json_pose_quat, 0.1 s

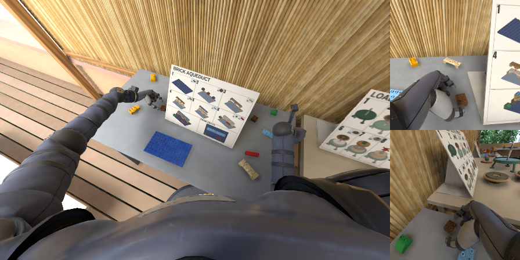R 389 -551 788, 54 -31 -78, -49 -87 0, 30, tips 15 15 125, 15 78 125, 6 44 74, -10 41 66, -22 39 59. L 666 130 788, -22 -58 -79, -93 36 0, 30, tips 15 -16 124, 15 -78 125, 6 -44 74, -10 -40 66, -22 -39 60. Base. Head -8 60. Camera 116 -9 1385, 50 -7 -87, -14 -99 0
{"right": {"position": [0.389, -0.551, 0.788], "rotation": [0.085, 0.913, -0.240, 0.318], "gripper": 0.030, "thumb": [0.015, 0.015, 0.125], "index": [0.015, 0.078, 0.125], "middle": [0.006, 0.044, 0.074], "ring": [-0.010, 0.041, 0.066], "little": [-0.022, 0.039, 0.059]}, "left": {"position": [0.666, 0.130, 0.788], "rotation": [0.268, 0.534, -0.780, 0.185], "gripper": 0.030, "thumb": [0.015, -0.016, 0.124], "index": [0.015, -0.078, 0.125], "middle": [0.006, -0.044, 0.074], "ring": [-0.010, -0.040, 0.066], "little": [-0.022, -0.039, 0.060]}, "base": [0.000, 0.000, 0.000], "head": [-0.139, 1.047]}

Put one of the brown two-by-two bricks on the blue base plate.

{"right": {"position": [0.387, -0.552, 0.788], "rotation": [0.105, 0.893, -0.308, 0.311], "thumb": [0.015, 0.016, 0.125], "index": [0.015, 0.078, 0.126], "little": [-0.021, 0.039, 0.059]}, "left": {"gripper": 0.029, "middle": [0.007, -0.044, 0.074], "ring": [-0.010, -0.040, 0.067], "little": [-0.021, -0.039, 0.060]}, "head": [-0.139, 1.046]}
